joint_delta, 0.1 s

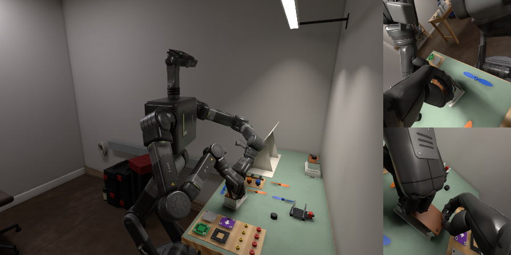R joints 28 30 -61 133 4 -106 72, 332 -93 923, 1 1 -100, 99 -12 0, 14, tips 13 32 123, 24 61 125, 5 61 125, -10 43 56, -22 42 51. L joints 67 31 -86 101 101 -65 -61, 331 19 926, 0 0 -100, 54 84 0, 14, tips 16 -33 124, 25 -62 125, 6 -61 125, -10 -43 56, -22 -42 51. Torso joints 380. Base. Camera 437 -945 1463, -34 91 -25, 94 35 0

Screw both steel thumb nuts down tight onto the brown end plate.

R498473501487473450529486t508525490i497487495m500488494r500500500l500500500 L500500500500500498499486t501471488i496516495m499515493r500500500l500500500 B500500500
